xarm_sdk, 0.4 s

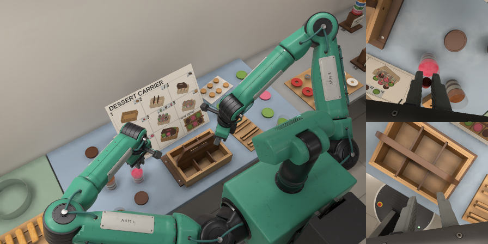R 402 -21 189, 13 12 -98, 67 -74 0, 32. L 494 285 149, 4 1 -100, -35 94 0, 14. Base. Camera -158 456 1280, 52 -30 -80, -53 -84 -3
right.set_servo_cartesian([401.9, -21.0, 189.4, -179.9, -10.6, 42.1])
right.set_gripper_position(246)
left.set_servo_cartesian([493.9, 284.8, 148.9, -179.8, 2.6, -159.6])
left.set_gripper_position(110)
base.move(0.0, 0.0, 0.0)

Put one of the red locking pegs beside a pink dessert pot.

right.set_servo_cartesian([393.5, -34.4, 175.0, -180.4, -15.7, 19.9])
left.set_servo_cartesian([457.0, 254.3, 121.4, -180.0, 19.0, -173.3])
left.set_gripper_position(2)
base.move(0.2, -0.2, 0.0)
